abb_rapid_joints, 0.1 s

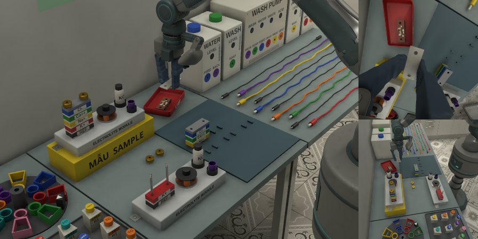R joints 13 47 79 0 52 -94, 671 -149 149, 2 -1 -100, -99 16 -2, 28. Torso joints 264. Base. Camera 47 1115 943, 36 -75 -55, -91 -42 -2
MoveAbsJ [13.1,46.8,79.4,0.0,52.4,-93.8], vmax, fine, tool0;
g_MoveTo 27.8;
Set_torso [263.7];
Set_base [0.0,0.0,0.0];

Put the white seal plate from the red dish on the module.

MoveAbsJ [8.5,40.0,89.4,0.0,50.1,-82.8], vmax, fine, tool0;
g_MoveTo 23.7;
Set_base [0.0,0.1,0.0];
